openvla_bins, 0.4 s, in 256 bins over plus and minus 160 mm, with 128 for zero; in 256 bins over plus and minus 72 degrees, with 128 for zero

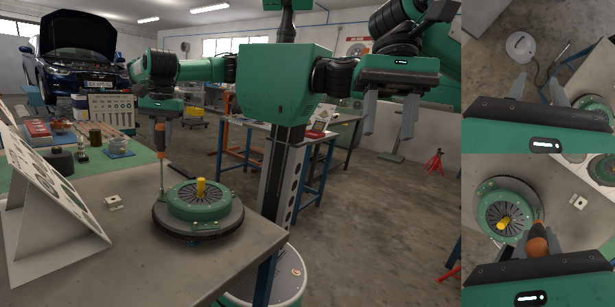R -200 -37 656, -10 94 32, -99 -12 6, 29. L 255 -39 370, -20 97 -16, -96 -16 22, 45. Base. Camera 445, 9 -94 -33

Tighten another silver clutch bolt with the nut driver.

130 128 130 136 53 102 1 128 128 128 128 128 128 105 128 128 128
